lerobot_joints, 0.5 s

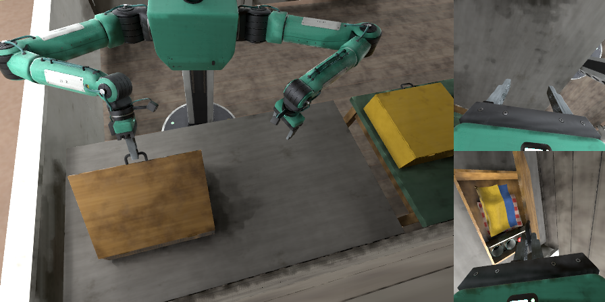R joints 105 51 -89 118 72 -76 -31, 614 -193 355, 61 11 -79, 77 14 62, 9. L joints 112 68 -107 123 99 -88 -7, 465 327 245, -1 0 -100, -87 -49 1, 80. Torso joints 644. Base. Camera 990 27 1092, -45 8 -89, 7 100 6
{"right_j1.pos": 104.5, "right_j2.pos": 51.4, "right_j3.pos": -88.6, "right_j4.pos": 118.2, "right_j5.pos": 71.6, "right_j6.pos": -76.1, "right_j7.pos": -30.7, "right_grip.pos": 8, "left_j1.pos": 112.3, "left_j2.pos": 67.9, "left_j3.pos": -107.3, "left_j4.pos": 123.1, "left_j5.pos": 98.9, "left_j6.pos": -88.5, "left_j7.pos": -6.5, "left_grip.pos": 72, "t1.pos": 644.2, "forward.pos": 0.0, "left.pos": 0.0, "turn_left.pos": 0.0}

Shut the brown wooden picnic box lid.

{"right_j1.pos": 97.5, "right_j2.pos": 58.4, "right_j3.pos": -94.8, "right_j4.pos": 132.2, "right_j5.pos": 59.2, "right_j6.pos": -72.7, "right_j7.pos": -21.2, "right_grip.pos": 6, "left_j1.pos": 112.3, "left_j2.pos": 67.8, "left_j3.pos": -107.2, "left_j4.pos": 123.0, "left_j5.pos": 99.1, "left_j6.pos": -88.6, "left_j7.pos": -6.6, "left_grip.pos": 72, "t1.pos": 642.8, "forward.pos": 0.0, "left.pos": -0.1, "turn_left.pos": 0.0}
